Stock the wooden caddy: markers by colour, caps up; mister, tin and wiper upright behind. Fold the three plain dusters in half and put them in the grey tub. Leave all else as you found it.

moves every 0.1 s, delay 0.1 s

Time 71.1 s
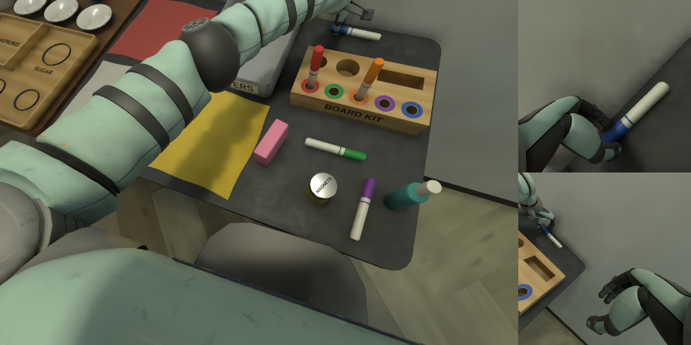C571 R599553303495600502535500594030t512518605i517561605m503561605e625520214 L543604388510599511461514409028t513481604i518440606m504441605e474557312 E517557

hold
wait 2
Lt500500501
Lt500499501i500504500m500502501
Lt500496500i500506499m500504500
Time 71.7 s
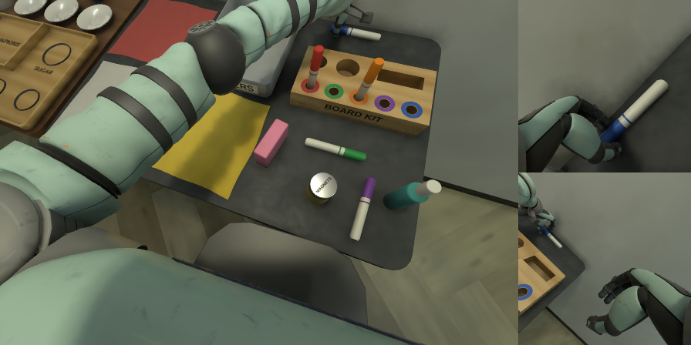C571 R599553303495600502535500594030t512518605i517561605m503561605e625520214 L544606389510599511461514409028t513481604i518440606m504441605e476557312 E517557

Lt500495500i500506500m500505500
Lt500494500i500506500m500505500
Lm500505500
Lt500494500i500501500m500505500
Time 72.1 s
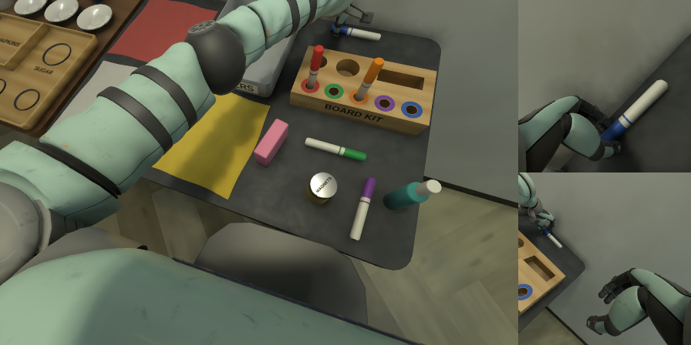C571 R599553303495600502535500594030t512518605i517561605m503561605e625520214 L544606389510599511461514409019t513478605i518446606m504445605e476557312 E517557

Lt500499500m500505500
Lt500495499i500504499m500501500
Lt501490497i500508498m500502498
Lt501484495i500510497m500504497
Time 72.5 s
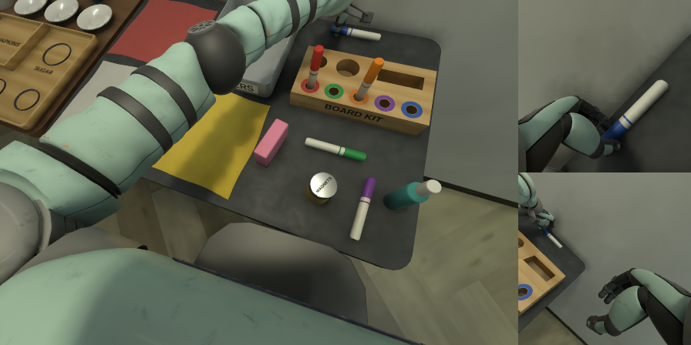C571 R599553303495600502535500594030t512518605i517561605m503561605e625520214 L544606389510599511461514409016t513476605i518448606m503448606e476557312 E517557

hold
Li499510496m500505498
hold
Li499510497
hold
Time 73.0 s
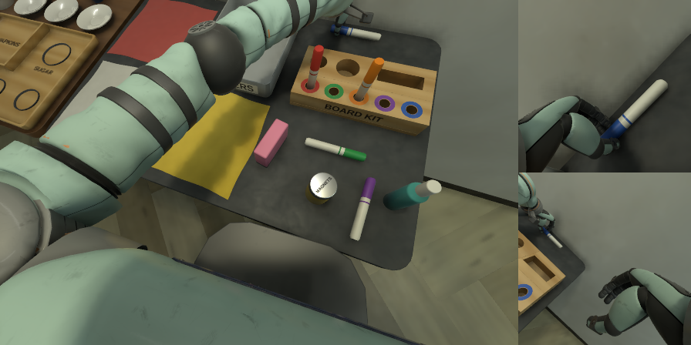C571 R599553303495600502535500594030t512518605i517561605m503561605e625520214 L544606389510599511461514409013t513475605i518449605m503448605e476557312 E517557

hold
L497494497
L497488496
L497480495
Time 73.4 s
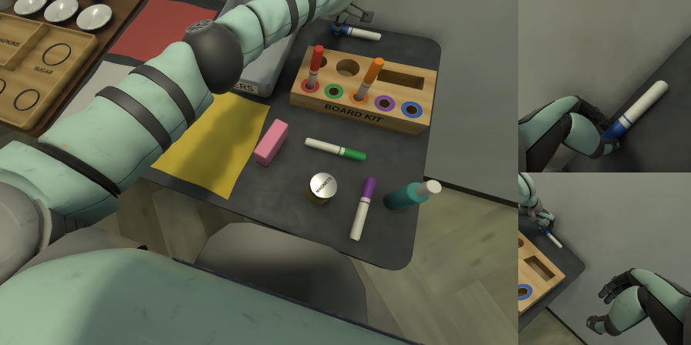C571 R599553303495600502535500594030t512518605i517561605m503561605e625520214 L543605388510599511461514409013t513475605i518449606m503448605e475557312 E517557

L497474494
L496468493
L497462492
L498458491500501500500e493481506
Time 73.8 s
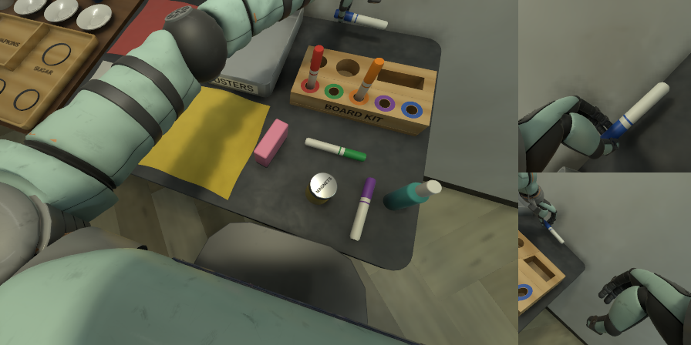C571 R599553303495600502535500594030t512518605i517561605m503561605e625520214 L543593386510599511461514409013t513475605i518449606m503448605e469554315 E517557

L499456488502502501500
L501460483506505502500
L503466480509508504500
L505477479511509505500
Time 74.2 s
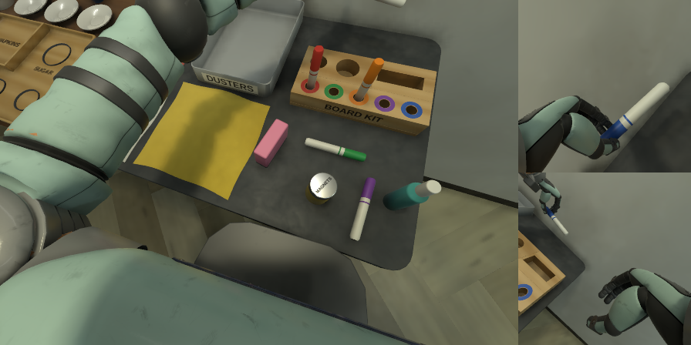C571 R599553303495600502535500594030t512518605i517561605m503561605e625520214 L544576381509598518456520412013t513475605i518449606m503448605e464547318 E517557

L506487479511510504500
L506492480512510504500
L506494480512510505500
L506494479512510505500
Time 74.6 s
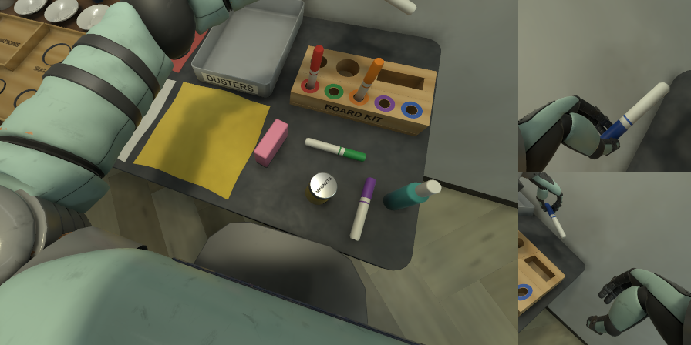C571 R599553303495600502535500594030t512518605i517561605m503561605e625520214 L547570373506594534442531425013t513475605i518449606m503448605e459547320 E517557

L507493479512510504500
L506493480512510504500
L506493480512510505500
L506494480512510505500
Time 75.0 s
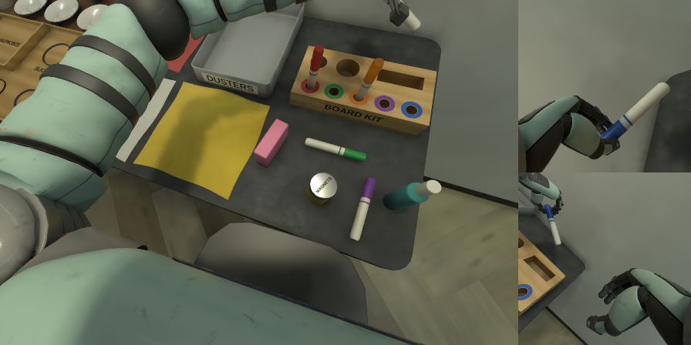C571 R599553303495600502535500594030t512518605i517561605m503561605e625520214 L550568365506587549431538439013t513475605i518449606m503448605e457548320 E517557

L506494480512510504500e498497501
L506494480512510504500
L506494480512510505500
L505494481512510505500
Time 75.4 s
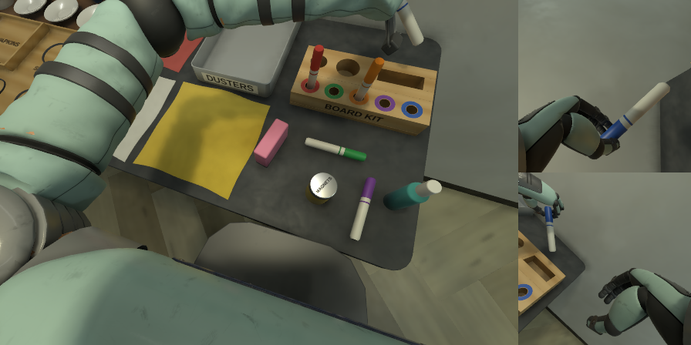C571 R599552303495600502535500594030t512518605i517561605m503561605e625520214 L553565356509575565419543461013t513475604i518449606m503448605e456546321 E517557

L505494481512510505500
L505494481512510504500
L506494480512510504500
L506494481512510505500
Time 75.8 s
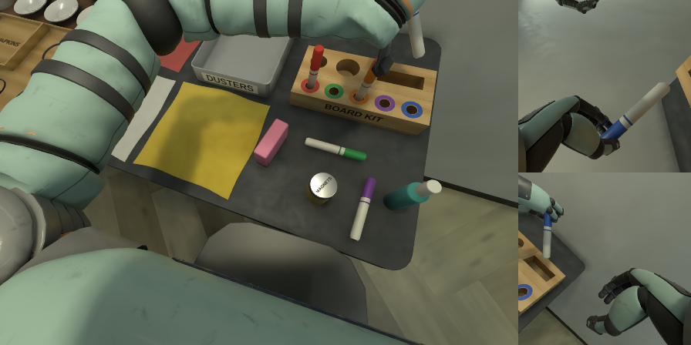C571 R599552303495600502535500594030t512518605i517561605m503561605e625520214 L556563348515563577411542483013t513475604i518449606m503448605e455546321 E517557

L505494481512510505500
L505494481512510504500
L505494481512511504500e501491500
L505494481513510505500i499511496
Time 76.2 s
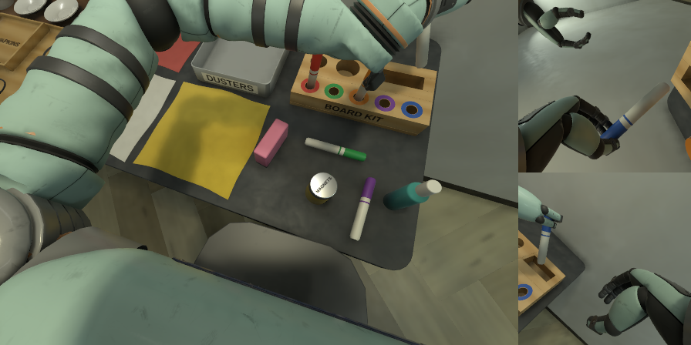C571 R599553303495600502535500594030t512518605i517561605m503561605e625520214 L560560340523549584407537504013t513475604i518449606m503448605e456544321 E517557

L505494481513510505500
L506494481512510505500
L505494481512510504500
L505494481512510504500
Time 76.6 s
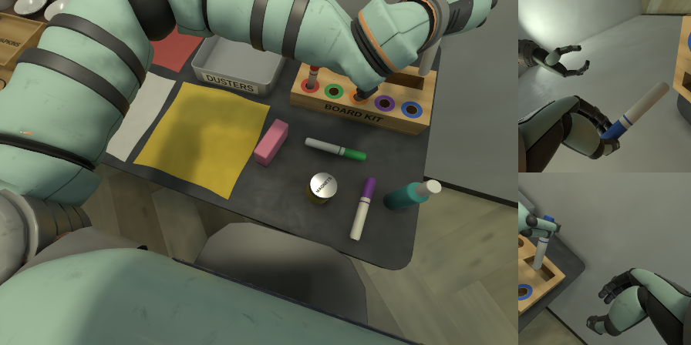C571 R599553303495600502535500594030t512518605i517561605m503561605e625520214 L563558332533533588407527525013t512475605i517449606m503448605e456540321 E517557

L505494482512510505500
L505493482512510505500
L505494482512510505500
L505494482512510504500
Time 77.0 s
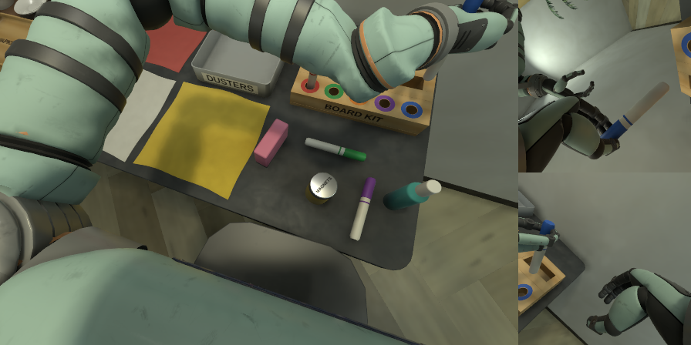C571 R599553303495600502535500594030t512518605i517561605m503561605e625520214 L566555324545520587411514543013t512475605i517449606m503448605e457536321 E517557

L505495483511510504500e503487498
L503502484510509504500e504491498
L502509485508507503500
L500516489505504502500
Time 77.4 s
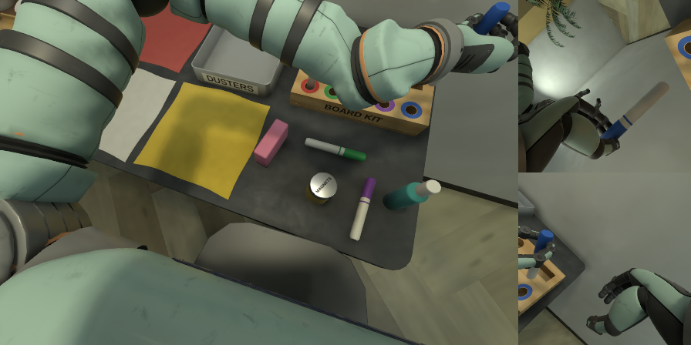C571 R599553304495600502535500594030t512518605i517561605m503561605e625520214 L569556317556509583417500556013t512475605i517449606m503448605e459532320 E517557

L498520493502502501500
L497519495
L497516496
L498512497
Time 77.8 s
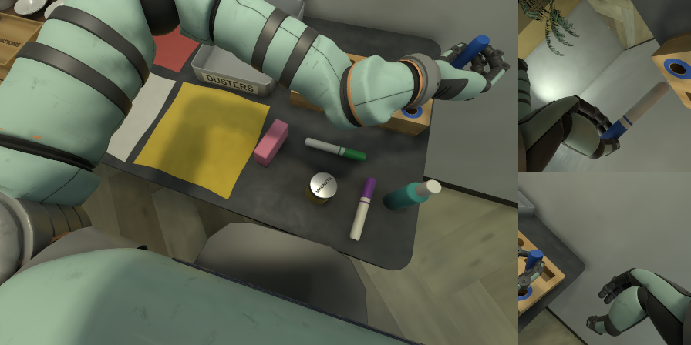C571 R599553303495600502535500594030t512518605i517561605m503561605e625520214 L569564314558507581419497558013t512475605i517449606m503448605e460538320 E517557

L498508498
L498503499
L499500499
hold
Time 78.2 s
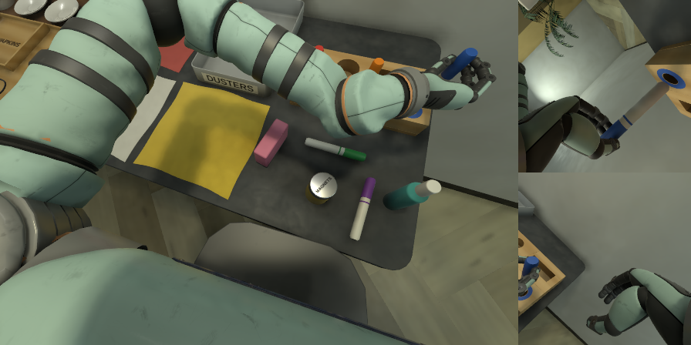C571 R599553303495600502535500594030t512518605i517561605m503561605e625520214 L569568314558507581419497558013t512475605i517449606m503448605e460542320 E517557

hold
L499502499
L499506499
L499508499e502505499
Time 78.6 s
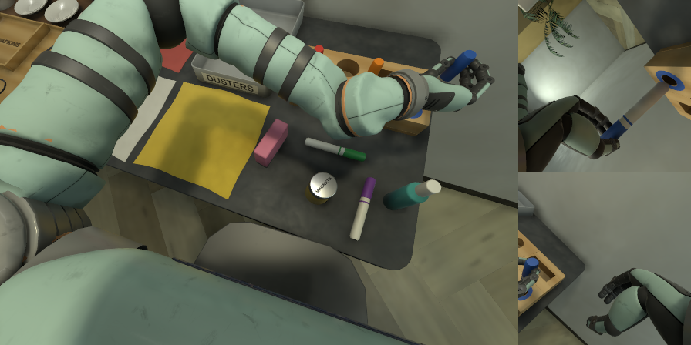C571 R599553303495600502535500594030t512518605i517561605m503561605e625520214 L569569314558507581419497558013t512475605i517449606m503448605e460543320 E517557

L499509499
L499510499
L499510499
L499510499
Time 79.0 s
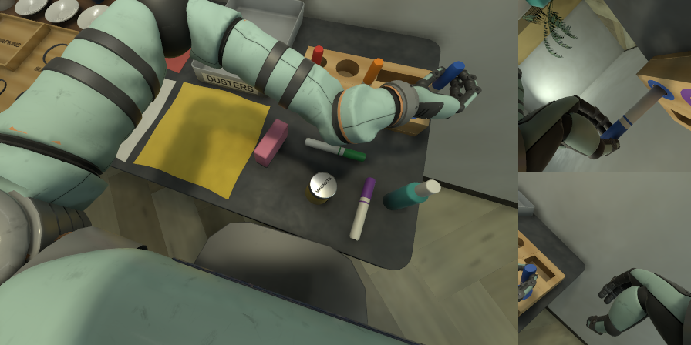C571 R599553304495600502535500594030t512518605i517561605m503561605e625520214 L569574314558507581419497558013t512475605i517449606m503448605e460546320 E517557

L499510499
L498509500
L498506499
L499502499
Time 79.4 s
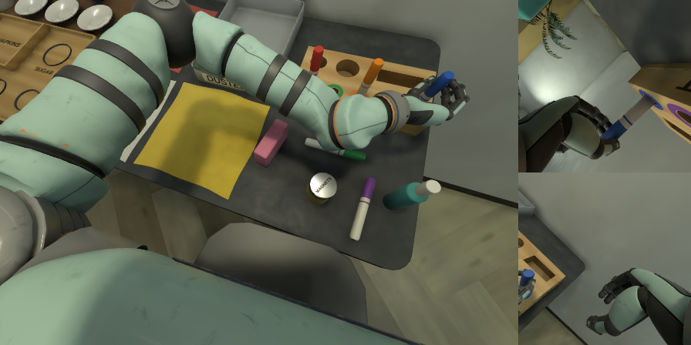C571 R599553304495600502535500594030t512518605i517561605m503561605e625520214 L569579314558507581419497558013t512475605i517449606m503448605e460550319 E517557

hold
hold
Lt501490497i500508497m500504499
Lt500496499i500503499m500501499
Lt500501500i500499500m500499500
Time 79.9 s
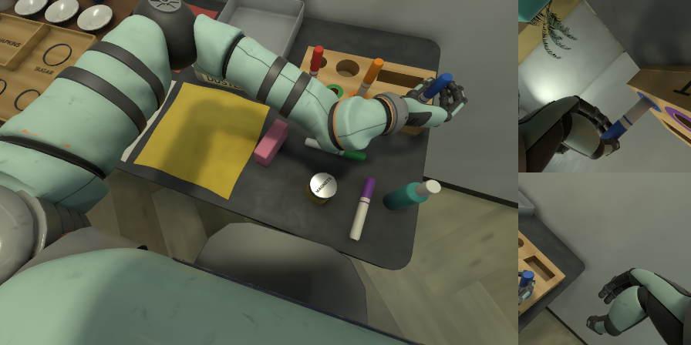C571 R599553304495600502535500594030t512518605i517561605m503561605e625520214 L569579314558507581419497558014t512475605i517449605m503448605e460551319 E517557

Lt500501500i500498500m500498500
Lt500501500i500498500m500498500
Lt500502500i500498500m500497500
Lt500505500i500493500m500495500
Lt500507500i500492500m500493500
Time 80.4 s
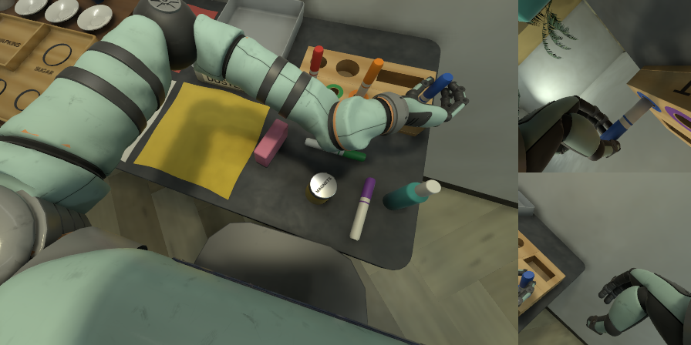C571 R599553304495600502535500594030t512518605i517561605m503561605e625520214 L569579314558507581419497558019t512477605i518446606m503445605e460551319 E517557

Lt501505500
hold
hold
hold
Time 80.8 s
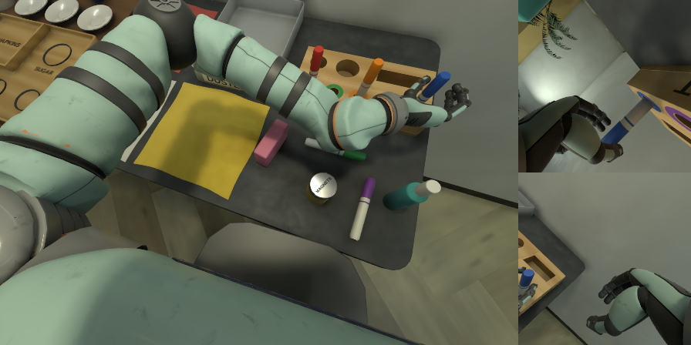C571 R599553304495600502535500594030t512518605i517561605m503561605e625520214 L569579314558507581419497558032t513483605i518438606m503439605e460551319 E517557

hold
hold
hold
hold
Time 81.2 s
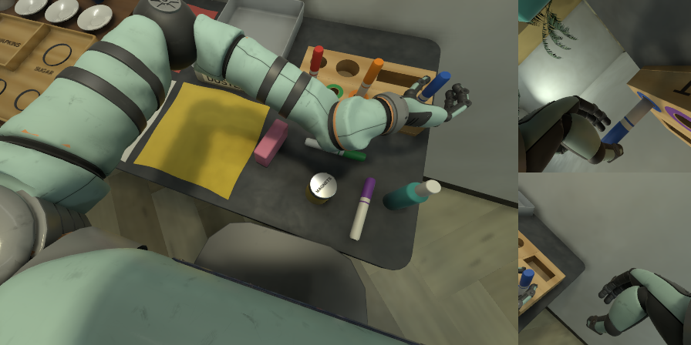C571 R599553304495600502535500594030t512518605i517561605m503561605e625520214 L569579314558507581419497558032t513483605i518438606m503439605e460551319 E517557

L497493497t500505500i500496500m500495500
L495486494t500506500i500494500m500494500
L493480491e499485502
L492476489
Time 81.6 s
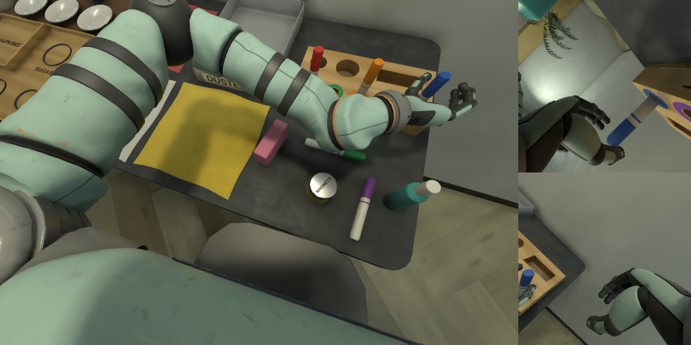C571 R599553304495600502535500594030t512518605i517561605m503561605e625520214 L568576312558507581419497558040t513487605i518434606m503434605e460549319 E517557

L491473486497499502500
L491473484493499503500
L493481485490498505500
L495490487487497506500e505480498
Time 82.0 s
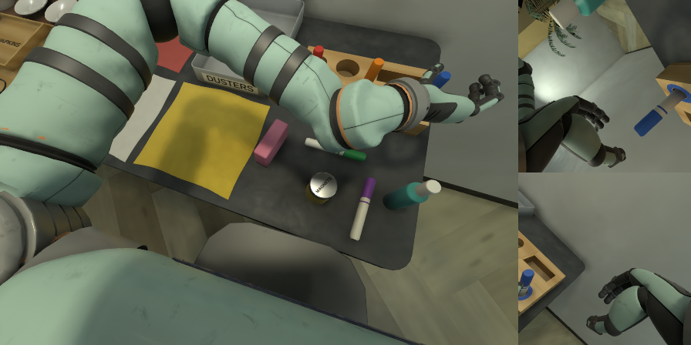C571 R599553304495600502535500594030t512518605i517561605m503561605e625520214 L564565306557515581418498557043t513489605i518432606m503433605e459540320 E517557

L496495487486497507500
L497496488486497507500
L497496489486497507500
L496496489486497506500
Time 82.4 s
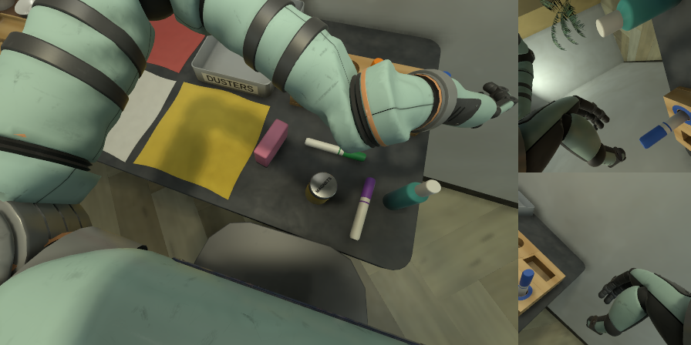C571 R599553304495600502535500594030t512518605i517561605m503561605e625520214 L563564301550537578416501554043t513489605i518432606m503433605e462532319 E517557

L496496489486497506500
L497495489486497507500
L497496489485497507500
L497496489485497507500
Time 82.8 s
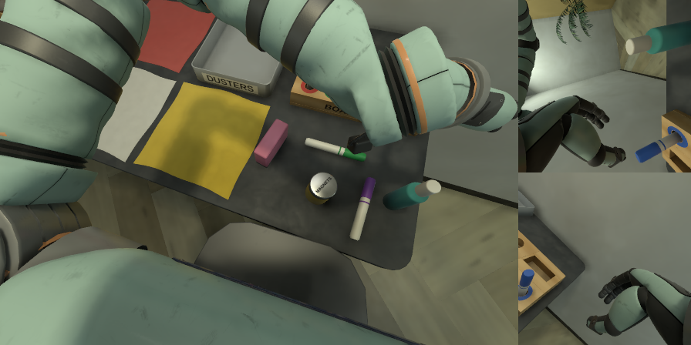C571 R599553304495600502535500594030t512518605i517561605m503561605e625520214 L562564296542558570413504549043t513489605i518432606m503433605e463526318 E517557

L497496489486497507500
L497496489486498507500e503485495
L497496490486498506500
L497496490486497506500
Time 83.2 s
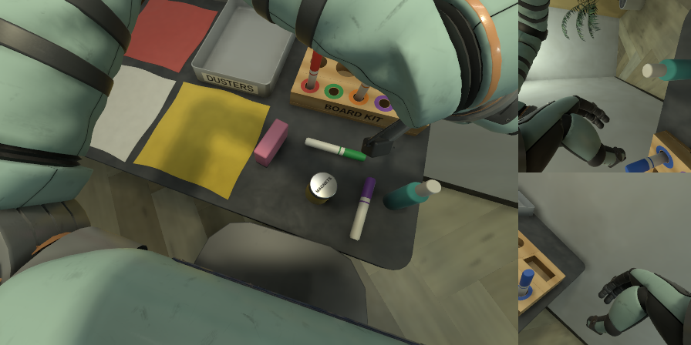C571 R599553304495600502535500594030t512518605i517561605m503561605e625520214 L561564291532576556411505545043t513489605i518432606m503433605e465519316 E517557

L497496490486497507500
L497497490486497507500
L497497489486497507500
L497497490486497506500
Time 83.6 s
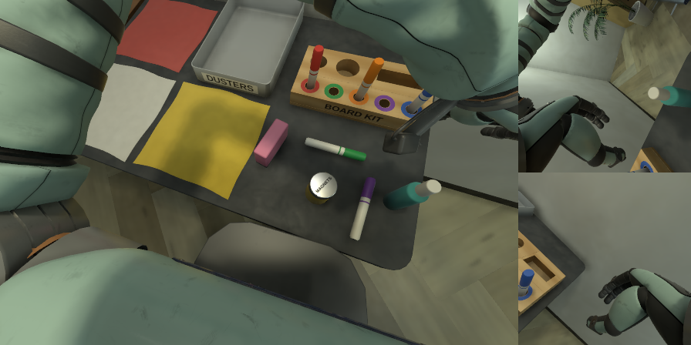C571 R599553304495600502535500594030t512518605i517561605m503561605e625520214 L560563287522588542408504540043t513489605i518432606m503433605e465515314 E517557

L497497491486497506500
L497497491487498506500
L497497491488498506500
L497498492489498505500
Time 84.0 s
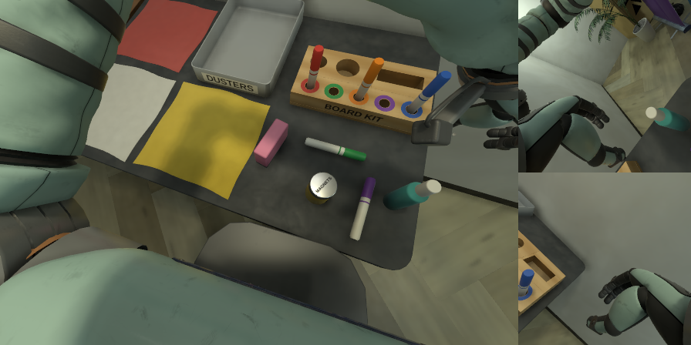C571 R599553304495600502535500594030t512518605i517561605m503561605e625520214 L558563282511597521406503535043t513489605i518432606m503433605e466515314 E517557

L497499493490498504500
L497499494491498504500
L498498494493499504500
L498498495494499503500
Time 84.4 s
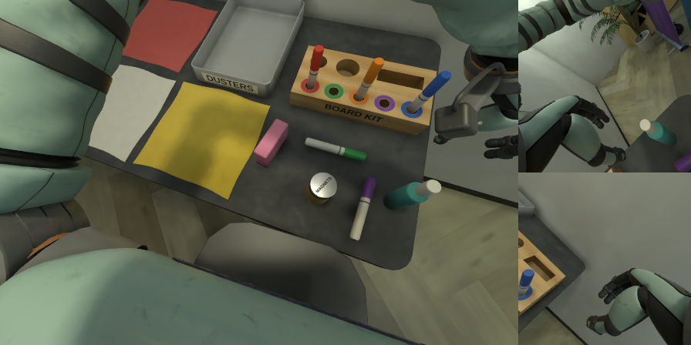C571 R599553303495600502535500594030t512518605i517561605m503561605e625520214 L557563279503600507405501532043t513489605i518432606m503433605e467516314 E517557

L498498496495499502500
L498498497497499501500
L498498498498499501500
hold
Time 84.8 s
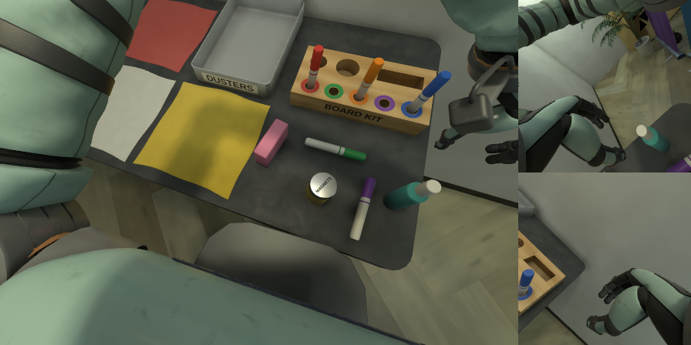C571 R599553303495600502535500594030t512518605i517561605m503561605e625520214 L557563277500600501405500530043t513489605i518432606m503433605e468517314 E517557

hold
hold
L499500499
R498499499
Re500497502 Le500499499
